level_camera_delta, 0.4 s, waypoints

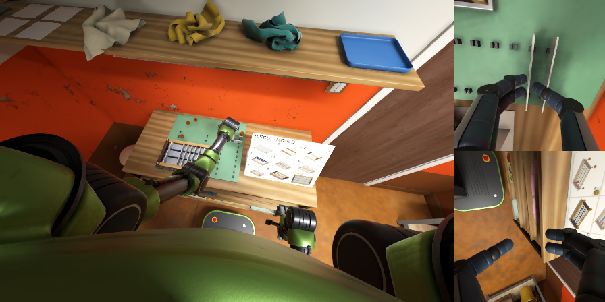R 246 783 49, 7 93 37, 17 -38 91, 45, tips 0 -32 130, 12 31 130, -12 30 130. L 31 864 551, -1 100 0, 18 0 98, 8, tips 0 13 145, 12 -12 147, -12 -12 146. Base. Camera 1754, 0 89 46, 100 0 0

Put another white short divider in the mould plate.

R500500500t500500499i500500500m500500500 L499522500500500499499t500499500i500500500m500500500 B500500500
